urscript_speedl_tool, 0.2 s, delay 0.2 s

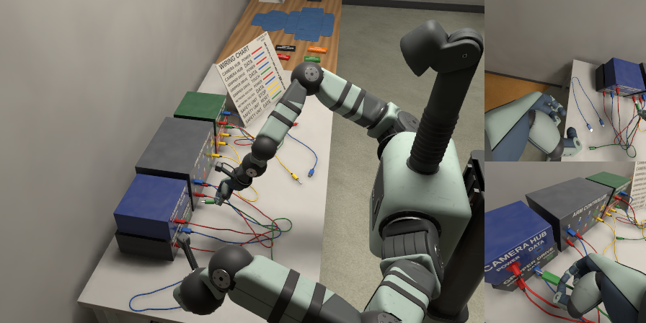R -90 903 867, -52 73 -45, -15 43 89, 0, tips 14 30 91, 16 44 92, 6 38 53, -8 37 47. L -90 716 484, 30 53 80, 70 -69 19, 15, tips 14 -20 90, 14 -58 92, 5 -36 63, -8 -34 55. Base. Camera 1867, -1 65 76, 100 1 0

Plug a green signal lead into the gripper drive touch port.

speedl(in_tool([-0.049, 0.141, 0.132, -0.17, 0.39, 0.56]), a=5) # right
rq_move(254) # right
set_thumb([0.000, 0.000, 0.000]) # right
set_index([0.000, 0.000, 0.000]) # right
set_middle([0.000, 0.000, 0.000]) # right
set_ring([0.000, 0.000, 0.000]) # right
speedl(in_tool([0.000, 0.000, 0.000, 0.00, 0.00, 0.00]), a=5) # left
rq_move(210) # left
set_thumb([0.000, 0.000, 0.000]) # left
set_index([0.000, 0.000, 0.000]) # left
set_middle([0.000, 0.000, 0.000]) # left
set_ring([0.000, 0.000, 0.000]) # left
set_base([0.000, 0.000, 0.00])
